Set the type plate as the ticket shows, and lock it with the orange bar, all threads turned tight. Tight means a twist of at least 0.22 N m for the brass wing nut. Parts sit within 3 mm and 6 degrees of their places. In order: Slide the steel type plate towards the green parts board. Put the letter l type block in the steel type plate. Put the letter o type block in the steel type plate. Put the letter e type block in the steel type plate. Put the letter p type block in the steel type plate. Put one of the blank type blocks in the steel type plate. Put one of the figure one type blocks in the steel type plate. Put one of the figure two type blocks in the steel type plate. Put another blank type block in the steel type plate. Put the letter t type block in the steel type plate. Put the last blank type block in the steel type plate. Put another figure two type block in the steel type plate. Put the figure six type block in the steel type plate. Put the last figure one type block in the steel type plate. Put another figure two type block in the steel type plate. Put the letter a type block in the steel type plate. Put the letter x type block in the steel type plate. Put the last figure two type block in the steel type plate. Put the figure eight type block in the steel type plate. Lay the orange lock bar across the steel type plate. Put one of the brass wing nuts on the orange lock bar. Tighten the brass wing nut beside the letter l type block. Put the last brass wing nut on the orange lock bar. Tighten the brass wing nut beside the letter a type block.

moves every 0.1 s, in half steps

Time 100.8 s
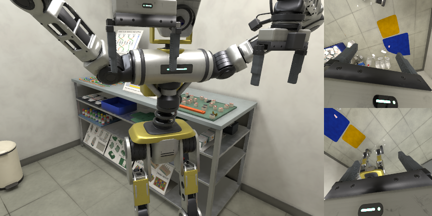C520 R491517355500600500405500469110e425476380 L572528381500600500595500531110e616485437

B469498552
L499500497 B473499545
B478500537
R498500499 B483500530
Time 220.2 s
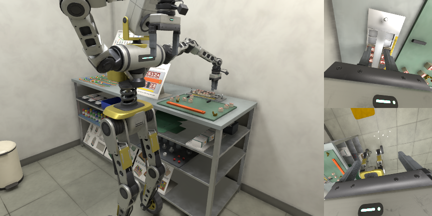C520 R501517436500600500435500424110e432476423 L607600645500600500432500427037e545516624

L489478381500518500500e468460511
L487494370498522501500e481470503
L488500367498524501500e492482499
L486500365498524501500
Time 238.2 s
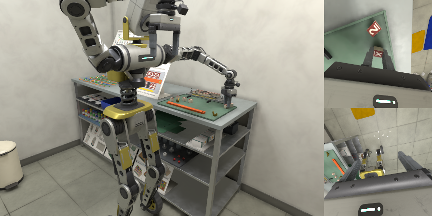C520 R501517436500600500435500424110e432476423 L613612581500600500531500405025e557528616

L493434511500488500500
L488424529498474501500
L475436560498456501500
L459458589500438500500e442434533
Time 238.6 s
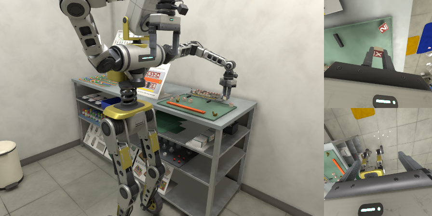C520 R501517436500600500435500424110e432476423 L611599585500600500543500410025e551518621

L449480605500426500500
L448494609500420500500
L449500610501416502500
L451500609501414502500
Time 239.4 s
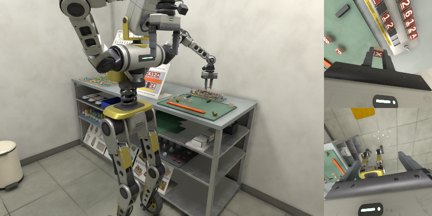C520 R501517436500600500435500424110e432476423 L589595633500600500598500518025e529500627

L451502609500420500500e477496506
L451506606501426502500e482506507
L456516594501438502500
L465526574501454502500
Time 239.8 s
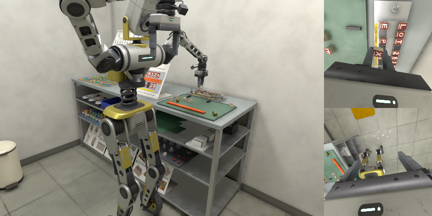C520 R501517436500600500435500424110e432476423 L579597656500600500575500567025e526501629

L479534546500470500500
L489534525500484500500
L495526509
L498516501
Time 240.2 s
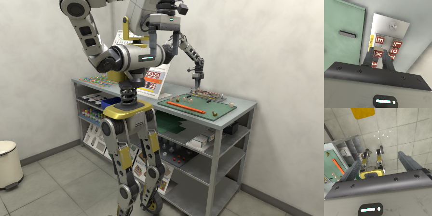C520 R501517436500600500435500424110e432476423 L576604663500600499564501577025e528506630

L500508500
L500504500
L500502500
hold
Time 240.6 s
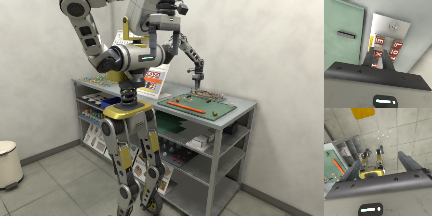C520 R501517436500600500435500424110e432476423 L576605663500600500564500577025e528507630

hold
L500510500
L500518500
L500524500
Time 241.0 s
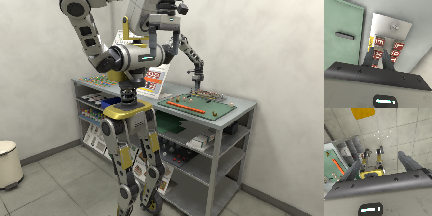C520 R501517436500600500435500424110e432476423 L576607663500600500564500577025e529508630

L500522500
L500520500
L500518500
L500516500
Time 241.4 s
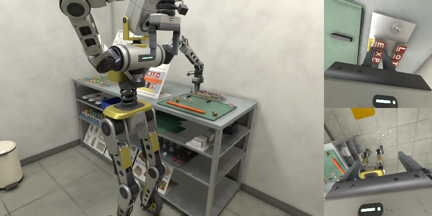C520 R501517436500600500435500424110e432476423 L576612663500600500564500577025e530510631

L500512500
L500506500
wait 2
L500506500500500500510
L500506500500498500509
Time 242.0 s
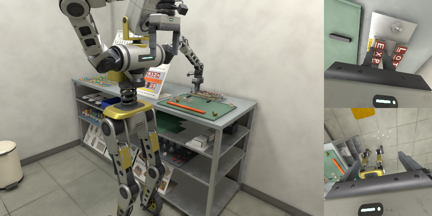C520 R501517436500600500435500424110e432476423 L576612663500600500564500577025e531511631

hold
hold
hold
hold
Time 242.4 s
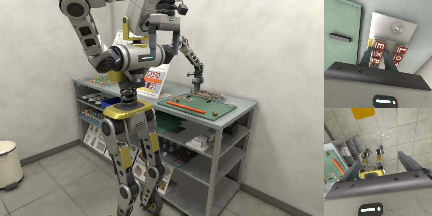C520 R501517436500600500435500424110e432476423 L576613663500600500564500577034e531511631

hold
L500500500
L500496500
L500478500
L502458496500502500503e480476501
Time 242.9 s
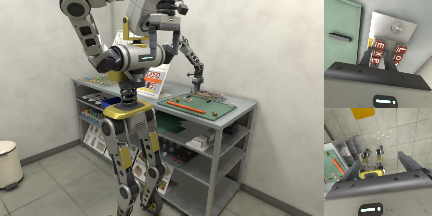C520 R501517436500600500435500424110e432476423 L576611663500600500564500577034e530510630

L515440477500512500500
L531436453500524500500
L551454426500536500500
L567476405500542500500
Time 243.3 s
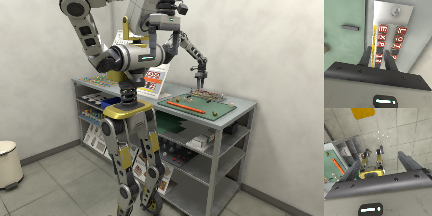C520 R501517436500600500435500424110e432476423 L582599653500600500575500566037e529502629

L573492394500548500500e534502487
L572500393500552500500e536516490
L572502393500554500500e544524490
L573500394500554500500e548532489
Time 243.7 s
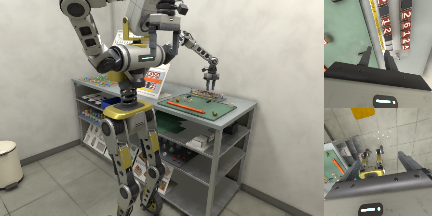C520 R501517436500600500435500424110e432476423 L597598631500600500594500533037e537504626

L573500394500554500500
L573502394499552498500
L572502393500550500500
L572504396500546500500
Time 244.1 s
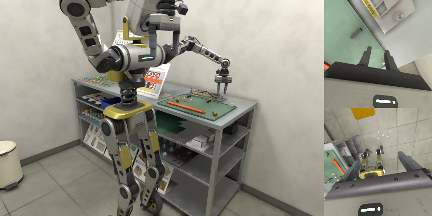C520 R501517436500600500435500424110e432476423 L613598608500600501600500495037e548515622

L562512409500538500500
L551522426499528498500
L534530451499518498500
L519534473500510500500
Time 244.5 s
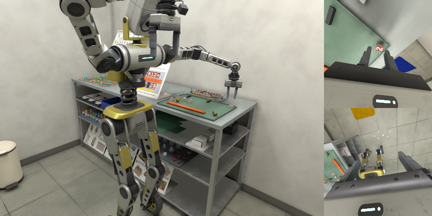C520 R501517436500600500435500424110e432476423 L624603591500600500596500473037e558529615

L507528489
L502518496
L501508502
hold
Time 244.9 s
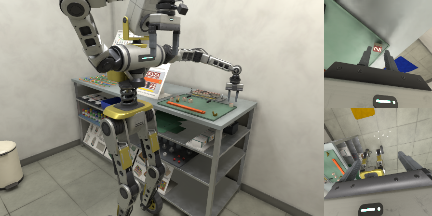C520 R501517436500600500435500424110e432476423 L625607590500600500596500471037e560532613

hold
hold
L497514500
L497526500
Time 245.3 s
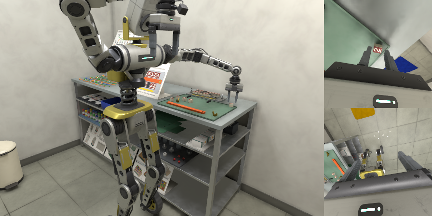C520 R501517436500600500435500424110e432476423 L624609590500600500596500471037e560532613

L499530498
L502524499
L501516502
L500508500500500500478
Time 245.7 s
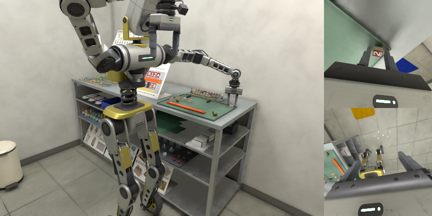C520 R501517436500600500435500424110e432476423 L625613590500600500596500471037e560534612

L500504500
hold
hold
L500498500
L500478500
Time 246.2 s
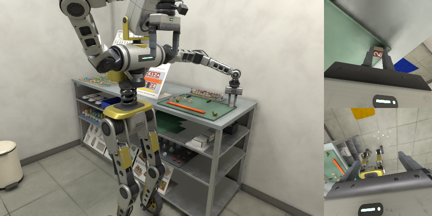C520 R501517436500600500435500424110e432476423 L625613590500600500596500471025e561534612

L500454503500504500500
L494432515499524498500
L486422533500546500500
L475438557500570500500
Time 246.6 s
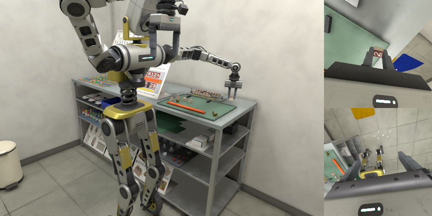C520 R501517436500600500435500424110e432476423 L624603592500600500592500460025e557527616

L465462576500588500500
L463484583500594500500e461452528
L463494583501596502500
L466500581501598502500
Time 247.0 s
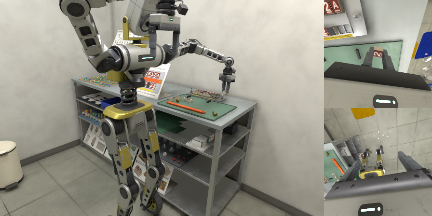C520 R501517436500600500435500424110e432476423 L616595610500600500542500409025e549516622

L464500582500598500500
L464502585500596500500
L464504585500594500500
L466514578501586502500
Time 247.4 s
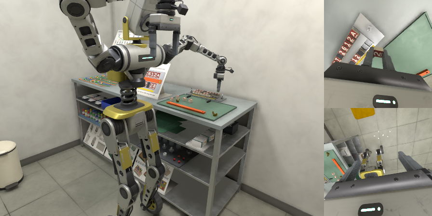C520 R501517436500600500435500424110e432476423 L609596626500600500481500402025e542511625

L471524568501572502500
L480534548500550500500
L489538527500530500500
L493530511500514500500
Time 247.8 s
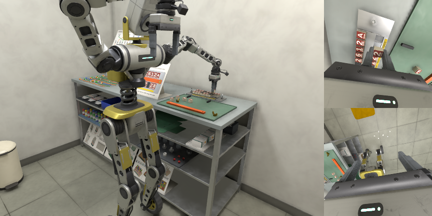C520 R501517436500600500435500424110e432476423 L604601639500600500440500420025e542513626

L497518503
L500508500
L500504500
hold
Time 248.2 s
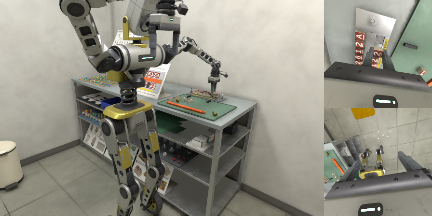C520 R501517436500600500435500424110e432476423 L603605640500600500437500423025e542514626

hold
hold
L502508499
L503518497
L502522499500502500500
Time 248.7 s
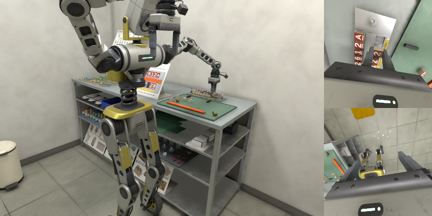C520 R501517436500600500435500424110e432476423 L604607639500600500437500423025e543515625

L501522502
L501520502
L502518499
L500514500
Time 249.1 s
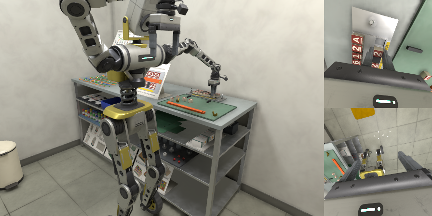C520 R501517436500600500435500424110e432476423 L604611639500600500436500423025e545517625

L500512500
hold
hold
hold
L500504500500500500510
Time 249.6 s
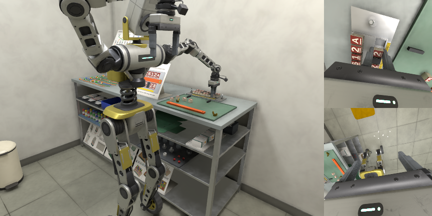C520 R501517436500600500435500424110e432476423 L604612639500600500436500423025e545518624

L500504500500500500509
hold
hold
L499488498
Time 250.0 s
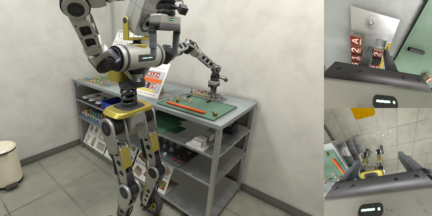C520 R501517436500600500435500424110e432476423 L604613639500600500436500423034e546518624

L499466498
L485446494500488500503e463470515
L458434488500470500500
L427444475500450500500
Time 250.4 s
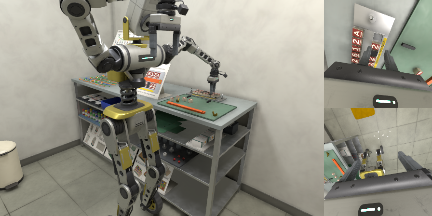C520 R502517436500600500435500424110e432476423 L601605638500600500441500419037e538511627

L398466463500432500500
L381486454500420500500
L373496455498414501500
L373500455498412501500
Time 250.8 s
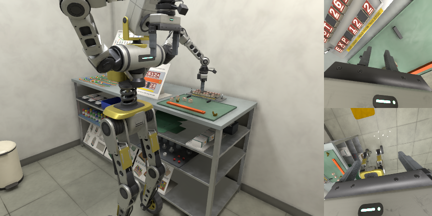C520 R501517436500600500435500424110e432476423 L576598629501600501496501400037e524493626

L373502455498414501500e463430465
L383508457498424501500e479442465
L400516461498440501500e503458466
L427526472498458501500e528478474
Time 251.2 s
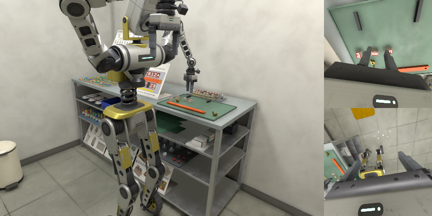C520 R501517436500600500435500424110e432476423 L551600620500600500549500413037e520480618

L455534483500476500500e545500486
L478534492500488500500e547512494
L492524496
L497512500
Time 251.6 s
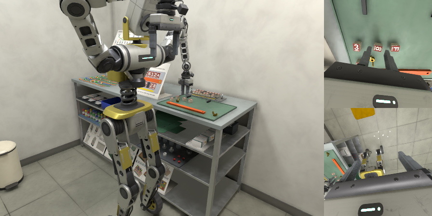C520 R501517436500600500435500424110e432476423 L545606618500600500560500420037e529481616

hold
L500502500
hold
hold
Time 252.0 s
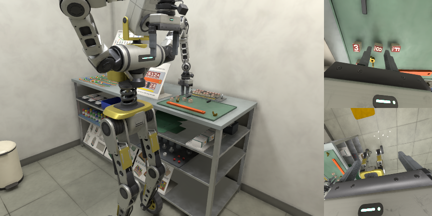C520 R501517436500600500435500424110e432476423 L545607618500600500559500420037e530481616

L500512500
L500524500
L500530500
L500526500
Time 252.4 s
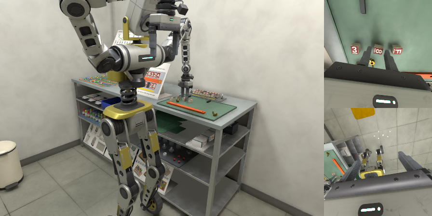C520 R501517436500600500435500424110e432476423 L545611618500600500559500420037e536484615

L500516500
L500508500500500500478
hold
hold
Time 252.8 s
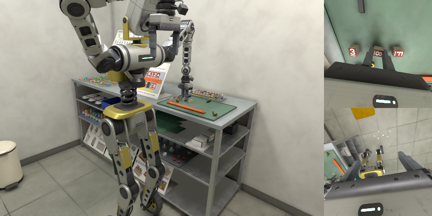C520 R501517436500600500435500424110e432476423 L545613618500600500559500420025e540486614

hold
L500496500
L501478502
L503456503500496500500
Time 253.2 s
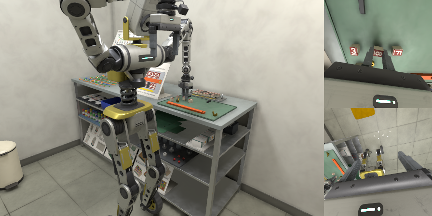C520 R502517436500600500435500424110e432476423 L545610618500600500560500420025e537485615

L515434506500482500500
L533424509500464500500
L569438518498440501500e459484501
L601462527498420501500e513508503
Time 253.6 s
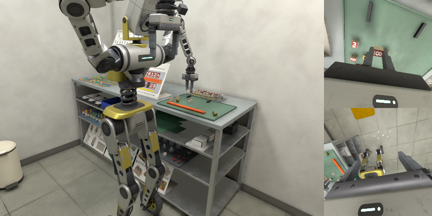C520 R501517436500600500435500424110e432476423 L556596621500600500583500444025e521478616

L615486532500410500500e552522500
L612498531502408499500e570528496
L609500531502406499500e571532495
L608500532502406499500
